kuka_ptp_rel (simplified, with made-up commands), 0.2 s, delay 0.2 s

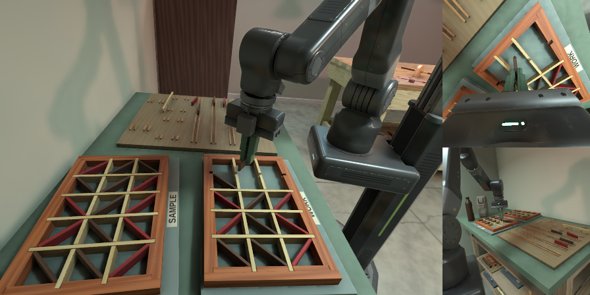R joints -54 35 89 -1 56 -15, 395 347 73, 1 -1 -100, -93 36 -1, 5. Torso joints 438. Camera 388 796 368, 13 -84 -53, -98 -20 8

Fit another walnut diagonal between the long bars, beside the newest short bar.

PTP_REL {A1 -0.75, A2 0.53, A3 -0.38, A4 0.01, A5 -0.16, A6 0.74}
GRIP(0.0)
